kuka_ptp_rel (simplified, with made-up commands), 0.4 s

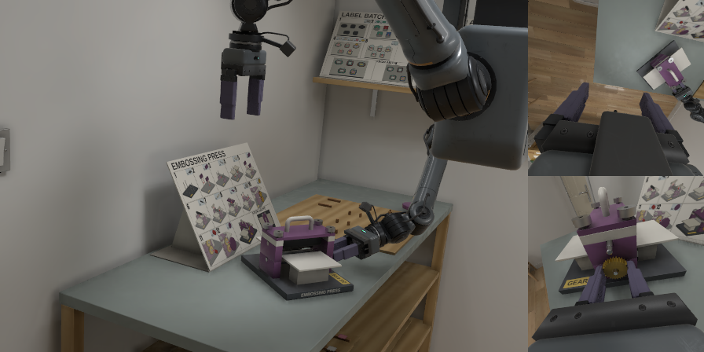R joints 39 50 -117 104 42 3 -137, 347 -71 904, 57 78 -26, 81 -59 0, 40. L joints -23 139 34 113 -70 40 145, 432 315 1300, 0 0 -100, 0 -100 0, 94. Torso joints 624. Base. Camera -181 1391 1459, 44 -87 -23, -88 -47 8

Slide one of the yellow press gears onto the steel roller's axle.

R: PTP_REL {A1 0.04, A2 -0.41, A3 0.23, A4 -0.20, A5 -0.17, A6 -0.28, A7 0.12}
R: GRIP(54.7)
